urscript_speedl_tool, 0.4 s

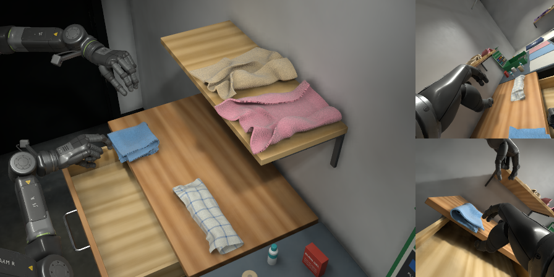R -323 943 953, 57 74 36, 63 -67 40, 60, tips 15 10 124, 24 84 125, 6 84 125, -10 40 67, -22 39 60. L -227 758 1027, 54 72 -44, -56 69 45, 40, tips 15 -19 124, 24 -75 125, 6 -75 125, -10 -40 66, -21 -39 59. Base. Camera 1771, 0 68 73, 100 1 0

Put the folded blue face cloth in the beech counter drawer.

speedl(in_tool([0.049, 0.016, 0.045, 0.01, -0.06, 0.05]), a=5) # right
rq_move(96) # right
set_thumb([0.000, 0.000, 0.000]) # right
set_index([0.000, 0.000, 0.000]) # right
set_middle([0.000, 0.000, 0.000]) # right
set_ring([0.000, 0.000, 0.000]) # right
set_little([0.000, 0.000, 0.000]) # right
speedl(in_tool([-0.003, -0.054, -0.053, 0.40, -0.45, -0.37]), a=5) # left
rq_move(148) # left
set_thumb([0.000, 0.000, 0.000]) # left
set_index([0.000, 0.000, 0.000]) # left
set_middle([0.000, 0.000, 0.000]) # left
set_ring([0.000, 0.000, 0.000]) # left
set_little([0.000, 0.000, 0.000]) # left
set_base([0.000, 0.000, 0.000])
